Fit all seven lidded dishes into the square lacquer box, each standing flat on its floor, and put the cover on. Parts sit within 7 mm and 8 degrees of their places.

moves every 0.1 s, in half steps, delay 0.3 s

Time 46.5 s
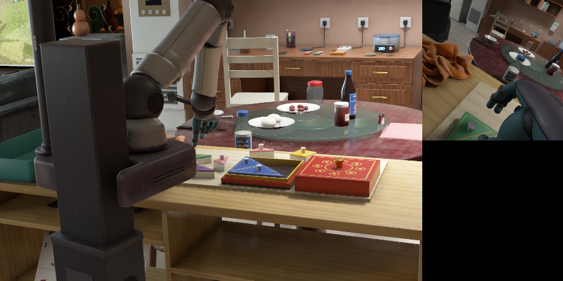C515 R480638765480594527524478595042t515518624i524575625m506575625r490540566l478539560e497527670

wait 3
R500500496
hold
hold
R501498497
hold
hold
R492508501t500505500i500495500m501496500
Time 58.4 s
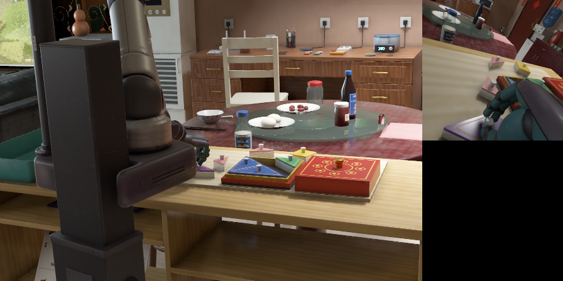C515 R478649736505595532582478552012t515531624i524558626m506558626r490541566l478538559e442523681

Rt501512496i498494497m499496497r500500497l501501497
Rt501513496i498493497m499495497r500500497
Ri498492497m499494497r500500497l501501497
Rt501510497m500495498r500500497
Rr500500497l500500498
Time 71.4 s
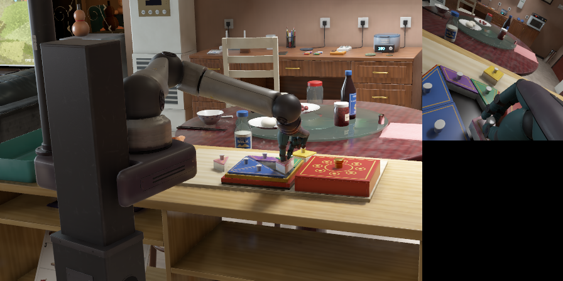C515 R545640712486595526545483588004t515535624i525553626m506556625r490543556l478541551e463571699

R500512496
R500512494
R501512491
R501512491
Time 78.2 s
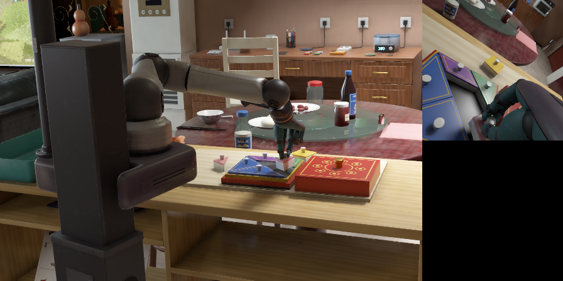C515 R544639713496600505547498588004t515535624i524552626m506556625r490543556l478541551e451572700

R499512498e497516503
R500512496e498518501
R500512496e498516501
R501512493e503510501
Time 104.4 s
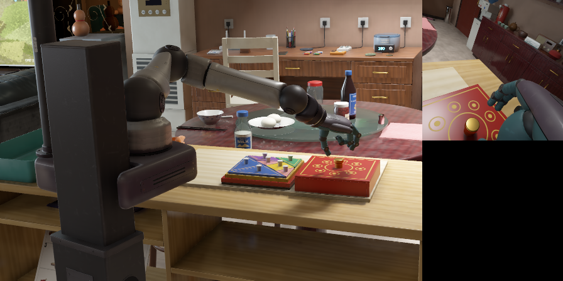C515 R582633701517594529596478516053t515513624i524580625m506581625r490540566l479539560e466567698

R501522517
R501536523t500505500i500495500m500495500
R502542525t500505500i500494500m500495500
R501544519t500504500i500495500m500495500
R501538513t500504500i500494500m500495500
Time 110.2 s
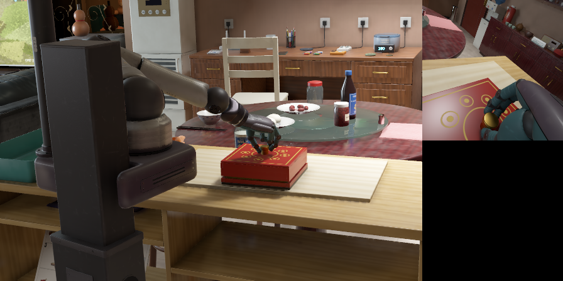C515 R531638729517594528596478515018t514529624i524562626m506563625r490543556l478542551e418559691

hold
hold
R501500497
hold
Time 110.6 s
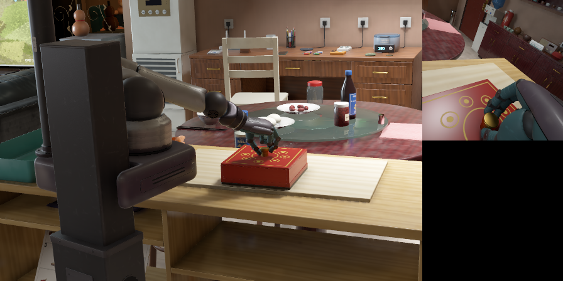C515 R531639729520594529596475515018t514529624i524562626m506563625r490543556l478542551e416564691

R501502497t502512497i498492498m500494498
R501500497t501504499i499497499m500498499
R501498497t500499500i500501500m500501500
R501494497t500497500i500503500m500503500
R501490497t500495500i500505500m500505500
R500484496t500483500i500519499m500517500r500498503l501498502
R500476496t500480500i500521499m500520500r500499503l500498505
R496452491t500487500m500514500r500498506l500499504
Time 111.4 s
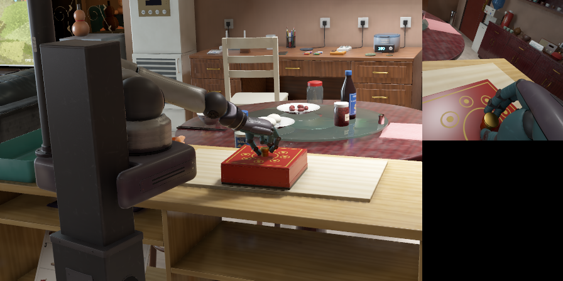C515 R532639729520594529596475515022t514527624i524564626m506565625r490543556l478542551e416564691

R491426484i500506500r500499504l500499506
R485402474i500501500
R479392465r500500502
R474400459r500500502
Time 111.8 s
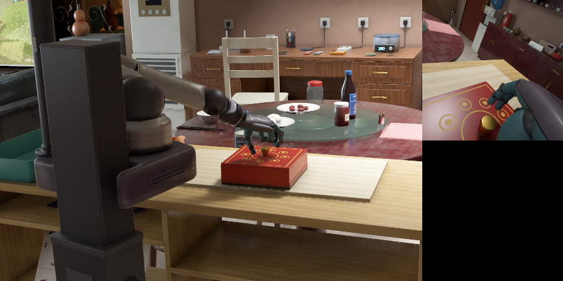C515 R531636728520594529596475515061t514508624i524585625m506584625r490541560l478540555e416561690

R473414457r500500502l501500501
R476444458r500500502
R477472462
R483492470
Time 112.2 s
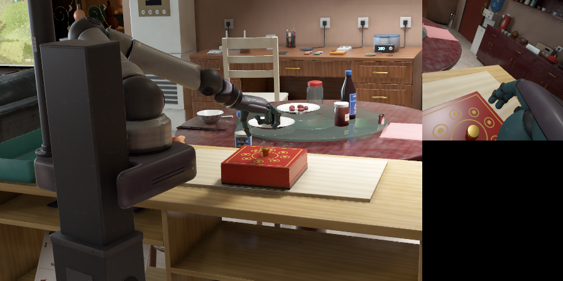C515 R528620724520593529596474515063t514508624i524586625m506585625r490541564l478539559e414542683

R488500481
R495500489
hold
hold
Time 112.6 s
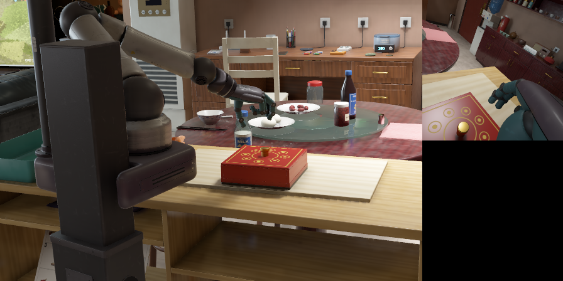C515 R524613718520593529596475515063t514508624i524586625m506585625r490541566l479539560e411534677

hold
hold
hold
hold
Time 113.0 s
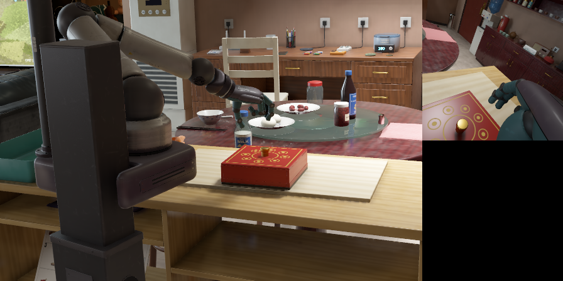C515 R524613717520593529596474515063t514508624i524586625m506585625r490541566l479539560e410535677

hold
hold
hold
hold
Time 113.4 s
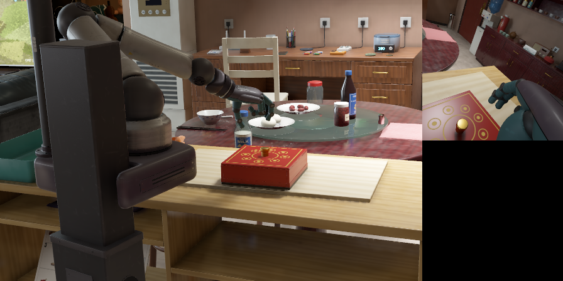C515 R524613717520593529596475515063t514508624i524586625m506585625r490541566l479539560e410535677

hold
hold
hold
hold
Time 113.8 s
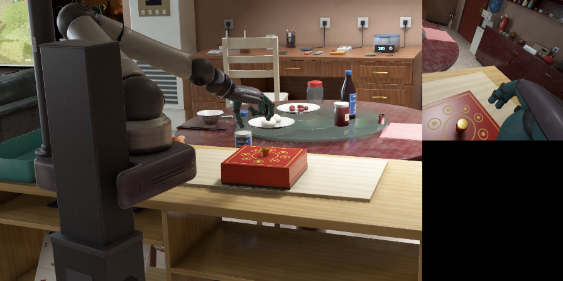C515 R524613717520593529596475515063t514508624i524586625m506585625r490541566l479539560e410535677

done
